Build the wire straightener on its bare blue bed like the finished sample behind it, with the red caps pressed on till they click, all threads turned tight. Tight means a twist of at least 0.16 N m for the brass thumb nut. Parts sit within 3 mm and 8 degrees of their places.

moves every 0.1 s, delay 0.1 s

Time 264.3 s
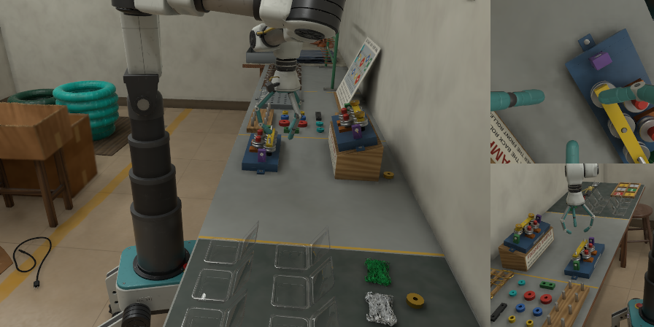C525 R527614534500600500463500593110t500437695i552530695m447531694e528515446

Rt500480502i522513502m478513502
Rt500493499m489506499
hold
Rt500498500
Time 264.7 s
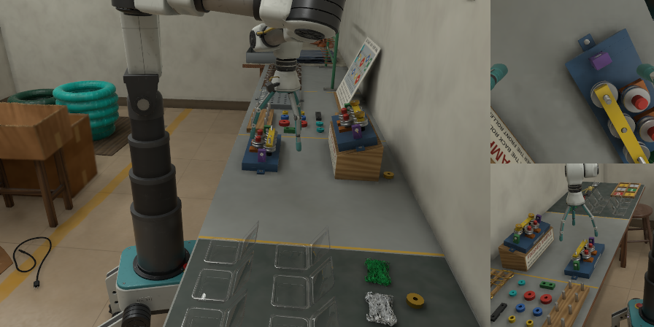C525 R527614534500600500463500593175t500405699i583548700m417548700e528515446

R501499496t500506501i496497500m505497500
R504500487500501500500t500512500i491494499m510494500
R509502472500502500500t500511500i491495500m510494500
R513503457500504500500t500510500i491495500m510494500
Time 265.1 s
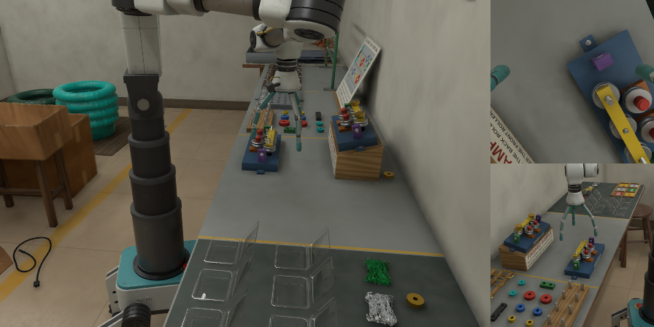C525 R528614532500600500464500593160t500414700i575543700m425543700e526515442

R517505445500506500500t500512500i490494500m510494500
R519505439500507500500t500511500i491495500m510494500
R520506437500508500500t500511500i491495500m510494500e466495448
R520505436499509500500t500511500i490495500m510494500e465494452
